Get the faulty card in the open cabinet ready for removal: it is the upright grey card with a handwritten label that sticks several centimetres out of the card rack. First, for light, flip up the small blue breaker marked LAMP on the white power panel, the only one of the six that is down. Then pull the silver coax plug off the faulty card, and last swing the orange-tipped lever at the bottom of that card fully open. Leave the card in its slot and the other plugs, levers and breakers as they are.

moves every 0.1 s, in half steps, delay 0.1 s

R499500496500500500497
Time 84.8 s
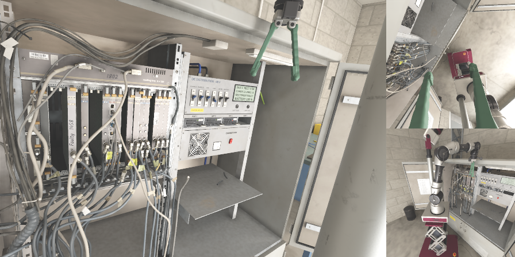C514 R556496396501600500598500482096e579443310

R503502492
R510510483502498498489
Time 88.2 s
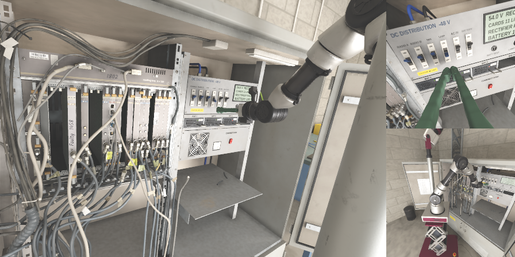C514 R534532469453517587588500548000e586459349

hold
hold
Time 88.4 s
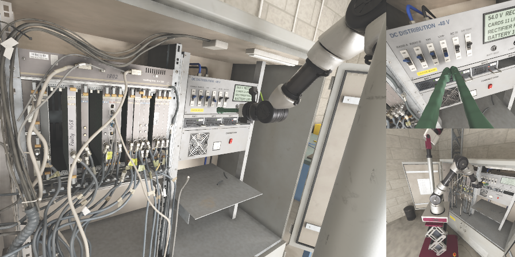C514 R534531469453517587588500548000e586459349

hold
R497494494
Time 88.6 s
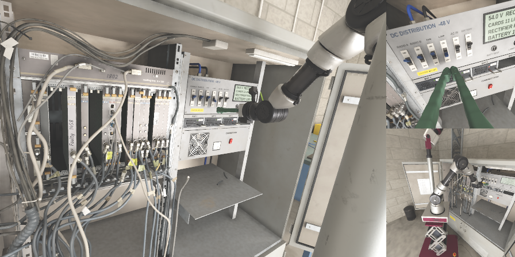C514 R534531469453517587588500548000e586459349

R497494492
hold
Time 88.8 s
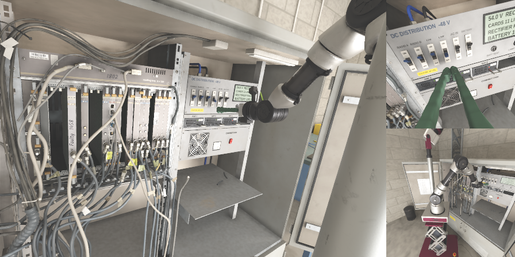C514 R534531468453517587588500548000e586458348

hold
hold
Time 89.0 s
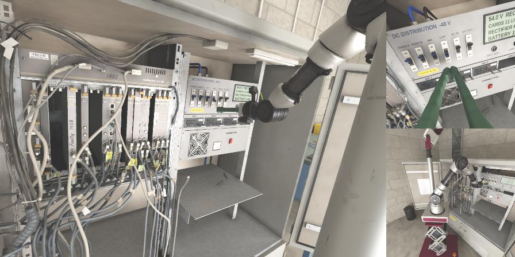C514 R534531468453517587588500548000e586458348

R491496505
R484492516
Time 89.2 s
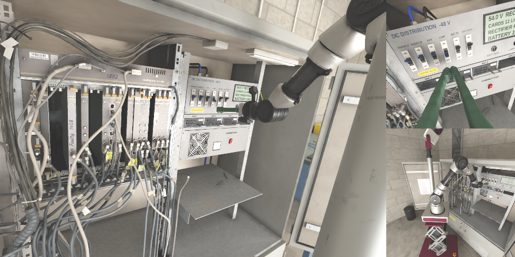C514 R533530470453517587588500548000e586459349

R479492525
R478492529
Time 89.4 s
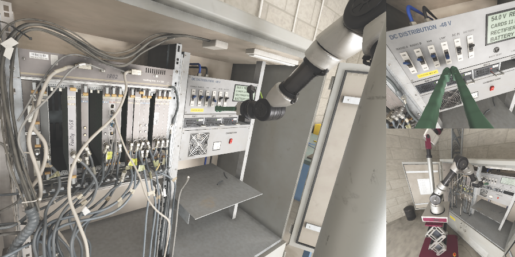C514 R531530473453517586588500548000e585460350

R479492525
R484490516
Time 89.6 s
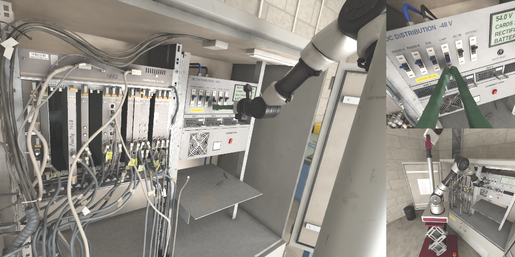C514 R529529476453517586588501548000e584461352

R491482507
R496474499
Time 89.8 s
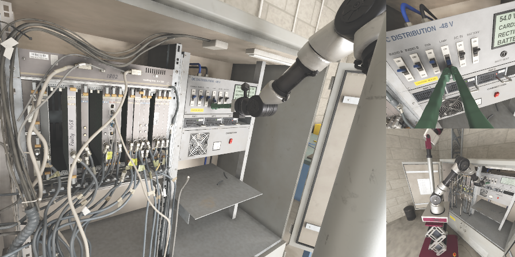C514 R528528477453517587588501548000e584461353

R499472494
R501468492502500500500
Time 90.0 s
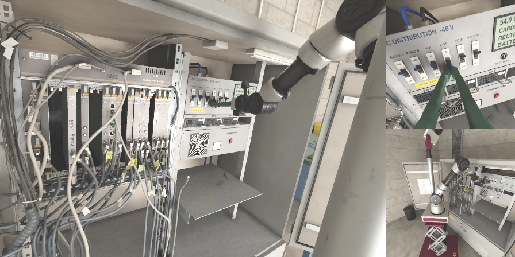C514 R528527477453519586588501548000e584460351

R501462492
R499462494
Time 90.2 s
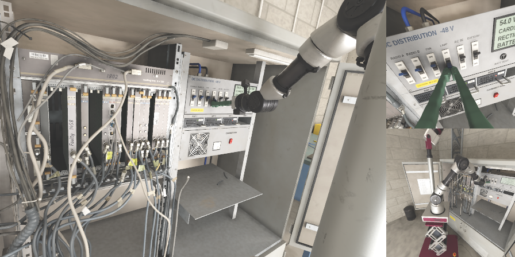C514 R528524477453518587588500547000e584459350

hold
R498488498
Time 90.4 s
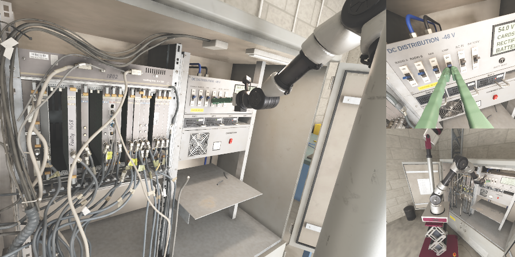C514 R528523476453519586588500548000e584459349

hold
hold
R503490490
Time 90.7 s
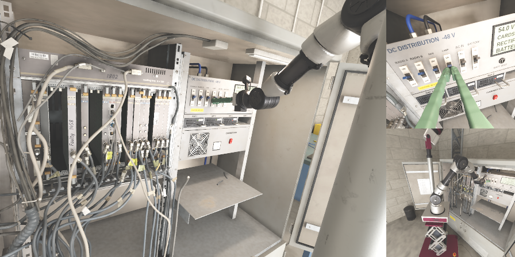C514 R528523476453519586588500548000e584459349

R509492479
R515498460
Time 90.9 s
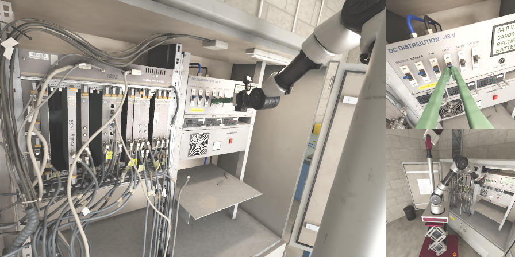C514 R529522475453518587588500548000e584458348

R514508442502498500510
R495512430501496496506
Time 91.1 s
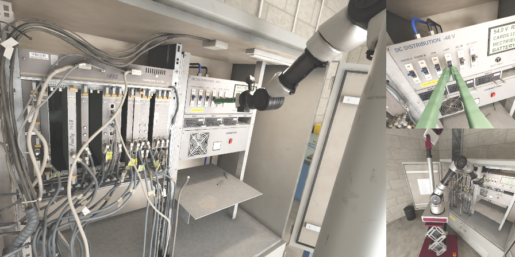C514 R531524467453517586588499548000e585456344

R475512421503494492507
R454510413503490490500
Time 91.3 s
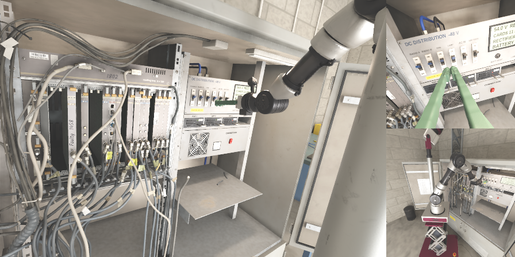C514 R528525459451518585586495550000e583453340

R440510411503490490509
R432510414504490487500
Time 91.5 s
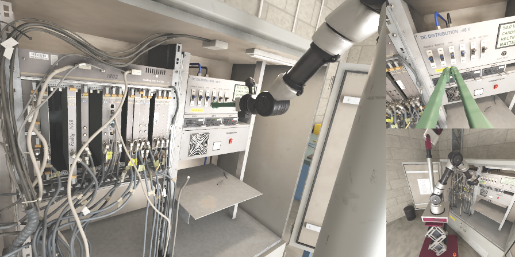C514 R523526452449519584585492553008e580451336

R430510412504488487500
R432508414504488487500
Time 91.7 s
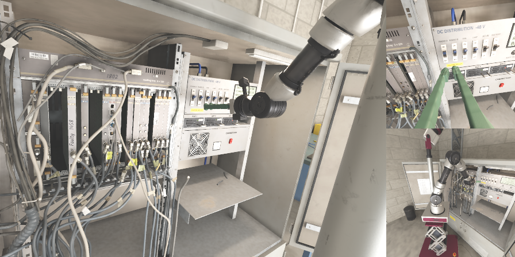C514 R515527442447520582582487556008e577450332

R432508414504490487505
R428514415506490487500
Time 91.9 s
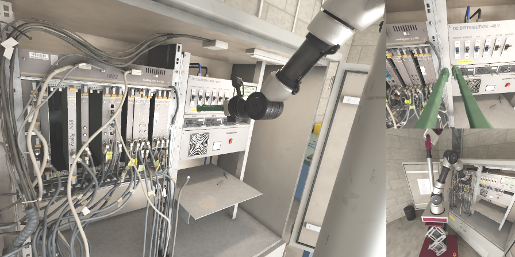C514 R506529431444521580578481559013e574448328

R429520419507488489504
R429526421509488489500
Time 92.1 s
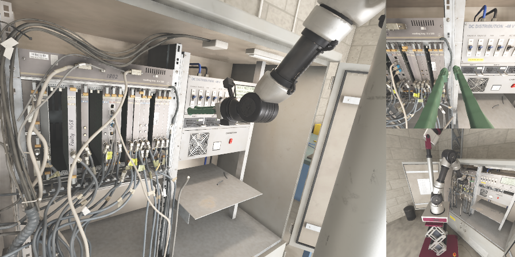C514 R499531423442521578575476562017e571448326

R429532423513488488503
R426536425515488488500
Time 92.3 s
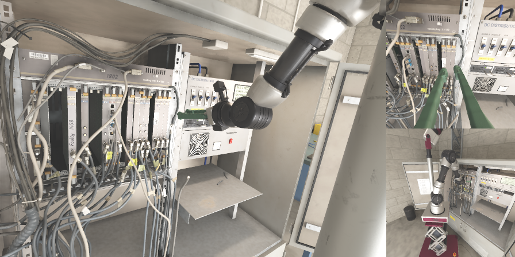C514 R493534416440520577572471563020e567449328

R424538427513488488504
R424538425513486488500
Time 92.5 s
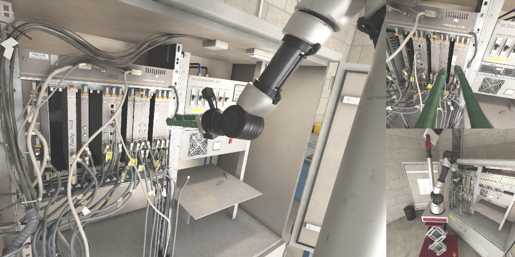C514 R485538409438519576567464565024e561451331

R426538425515486488503
R428538427515488488500
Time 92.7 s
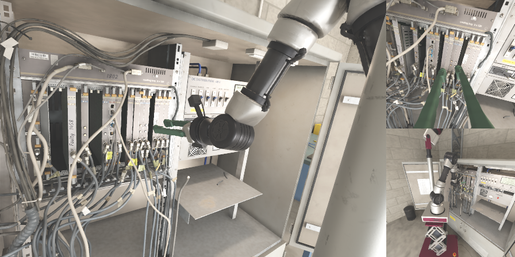C514 R477543401435518573562457566027e555454334

R426540427513488488503
R426540427512488486500
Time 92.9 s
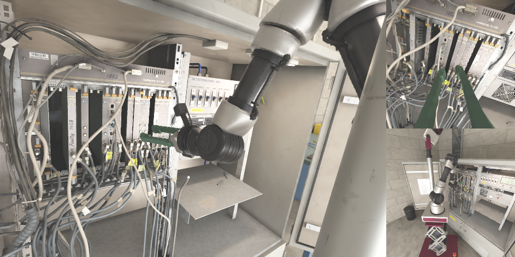C514 R467548392432518571556450566030e547457336

R428540431510488487500
R429542435506486487500
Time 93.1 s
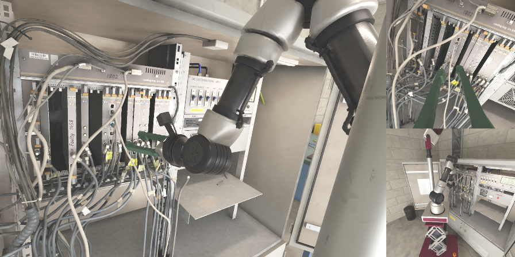C514 R459553384430519568550445567030e540461337

R430542441504486487500
R436542446504486487500e465534525
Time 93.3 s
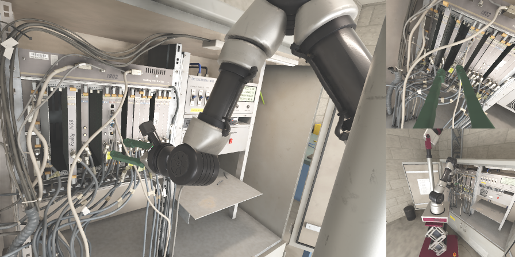C514 R451558379427521565544441568030e533464337

R446536455502488488500e475530524
R464524469501492492500
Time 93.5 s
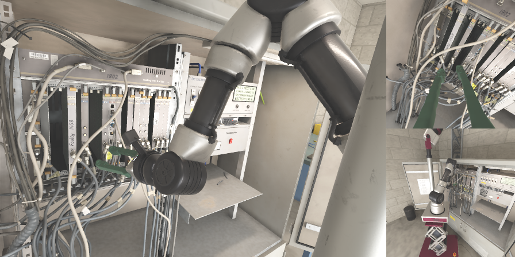C514 R447561375426524563539439569030e529468338

R479512479501494496500
R488506487
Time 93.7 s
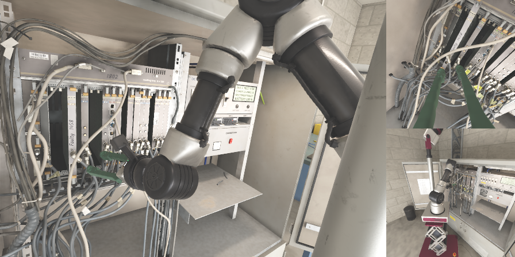C514 R445563373425525562537438569030e527469338

hold
hold
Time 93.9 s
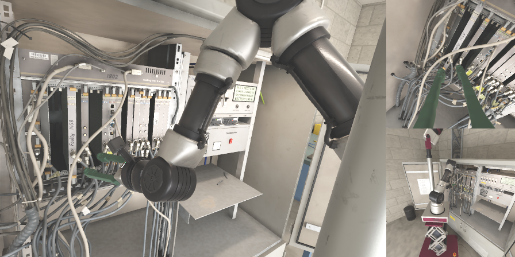C514 R444563373425525561536438569030e527469338

hold
R499498496
hold
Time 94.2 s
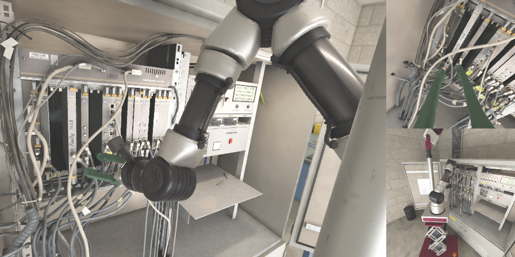C514 R444563373425525561536438570030e527469338

R499500496
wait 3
R489502506
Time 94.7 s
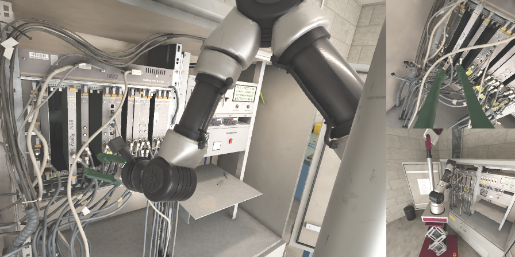C514 R444563373425525561536438570030e527469338

R474506518
R460510532
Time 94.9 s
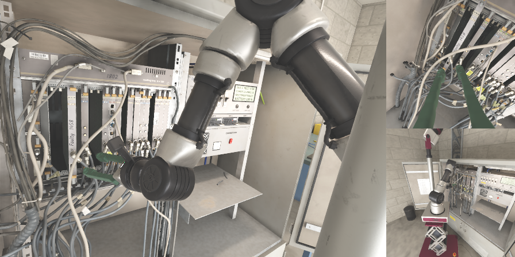C514 R442563375425525561536438570030e526470339

R449514541
R449514541
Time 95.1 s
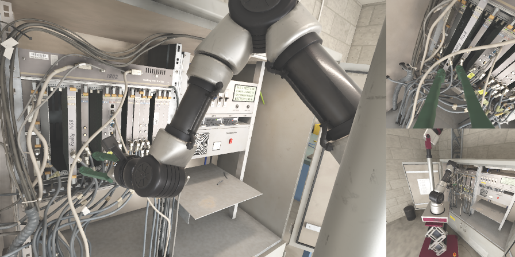C514 R436565380425525561536438569030e524473341

R452514535
R458512530
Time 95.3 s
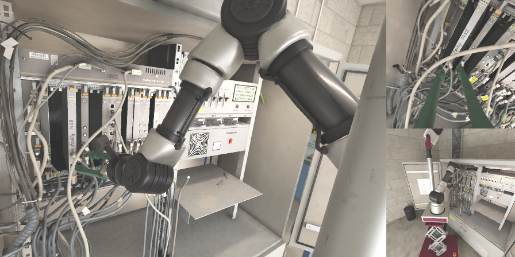C514 R430567385425525561536438569030e522476343

R463510525500500500497
R472508520
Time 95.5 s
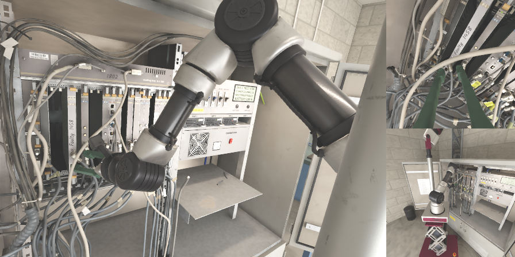C514 R427568388425525561536438569029e520479344

R481504511
R490502503
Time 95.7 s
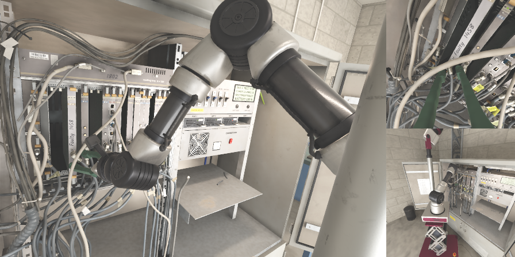C514 R424569390425525561536438569027e519480345

hold
hold
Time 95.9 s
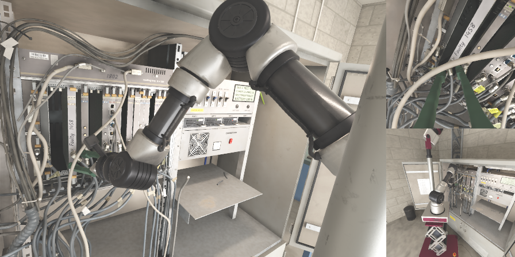C514 R424569390425525561536438570027e519480345

R499498496500500500473
hold
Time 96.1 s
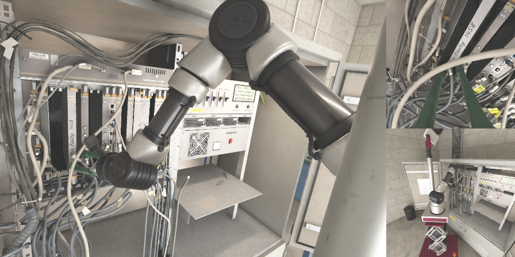C514 R424569390425525561536438570019e519480345

R498498498
hold
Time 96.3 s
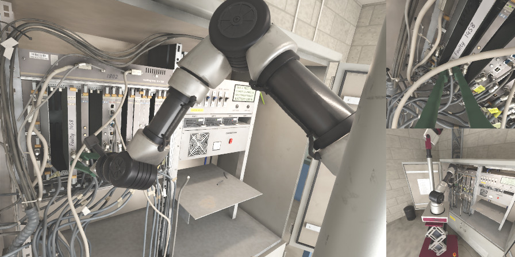C514 R424569390425525561536438570010e519480345

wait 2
R495502495
R493504493
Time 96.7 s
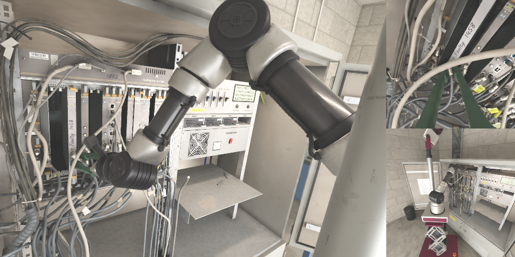C514 R424569390425525561536438569010e519481345

R492508485
R491514479
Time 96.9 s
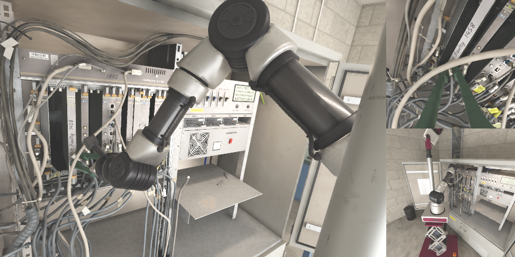C514 R424569390425524562537438569010e518481345

R492518473
R492520469
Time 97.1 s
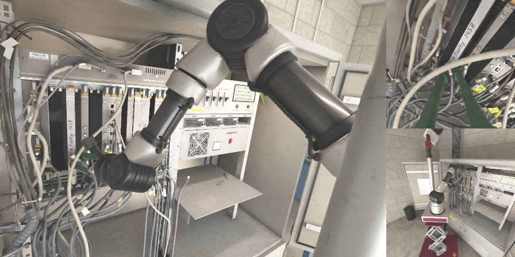C514 R424569389426523563538438568010e517482344

R491526461
R490530455
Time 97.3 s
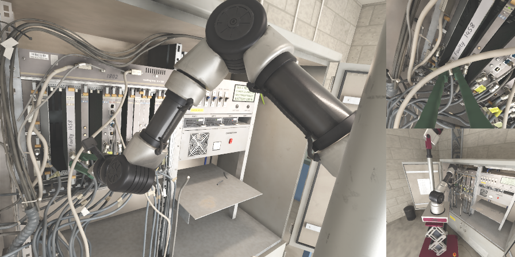C514 R424569389426522564539438567010e517482344

R489532451
R494516467
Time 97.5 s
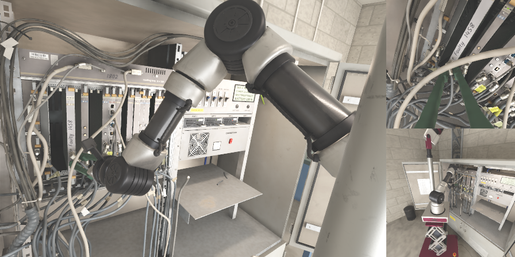C514 R423572385425525561537438570008e515483344

hold
hold
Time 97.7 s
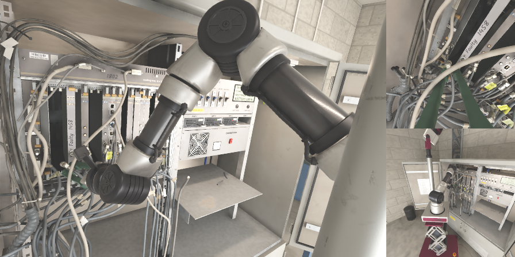C514 R422573382425525561536438569007e514484343

R498502498
hold
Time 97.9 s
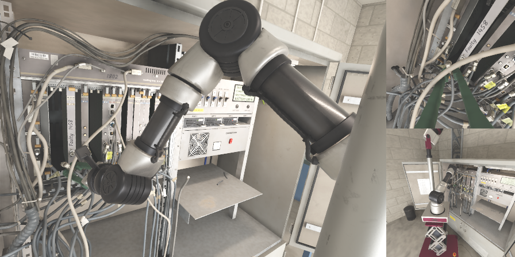C514 R423573383425525561536438570007e514484343

hold
hold
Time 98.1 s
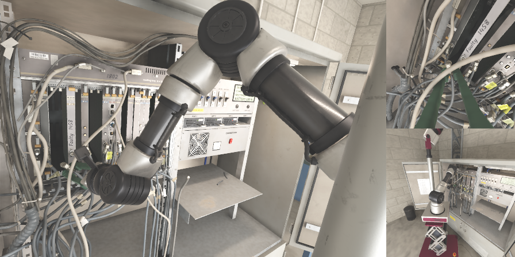C514 R422573383425525561536438569007e514484343

hold
R499500496e514508526
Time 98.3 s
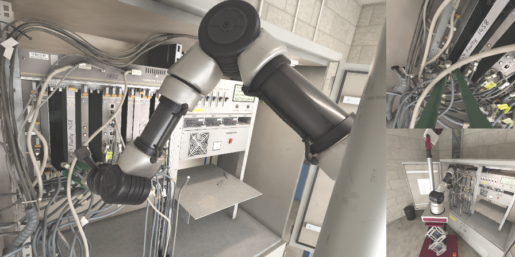C514 R423573383425525561536438570007e514484343

hold
hold
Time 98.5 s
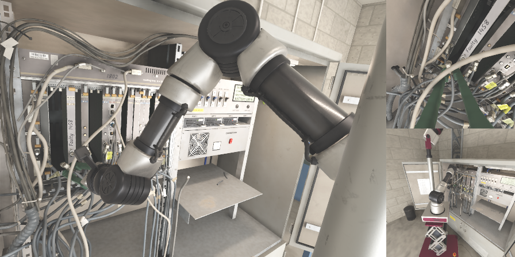C514 R423573383425525561536438569007e515484344

hold
hold
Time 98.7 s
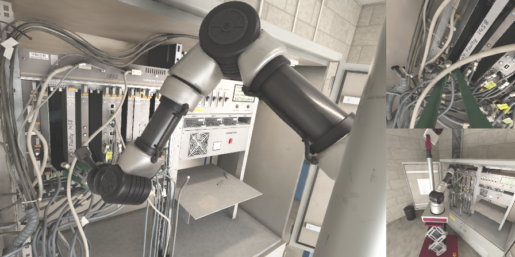C514 R423573383425525561536438570007e515484344

R506498501
R515496508
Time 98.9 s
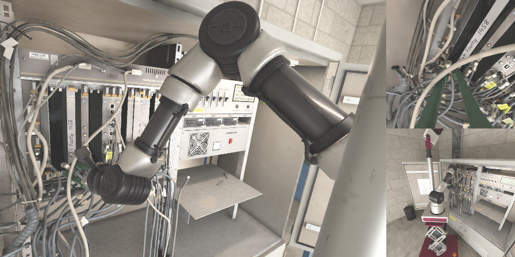C514 R423573383425525561536438570007e515484344

R524492515
R529490522
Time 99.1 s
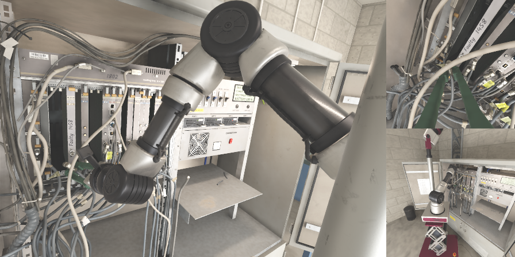C514 R426573385425525561536438569007e517482345

R528492527
R522494527
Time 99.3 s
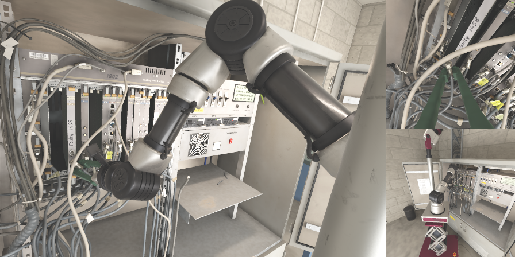C514 R429572389425525561536438570007e520481347

R511496525
R505496522500500500510
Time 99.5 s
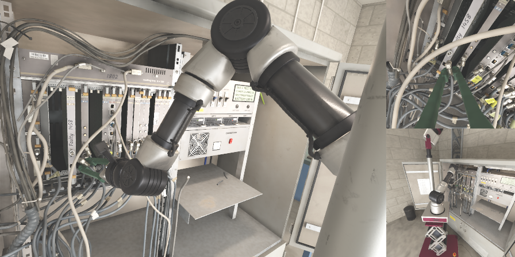C514 R431572391425525561536438570007e521481348

R498496514500500500508
R497498508500500500512
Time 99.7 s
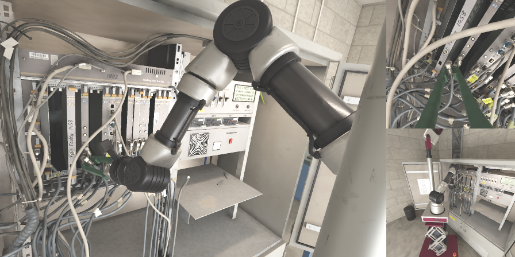C514 R431571394425525561536438570016e522481349

hold
hold
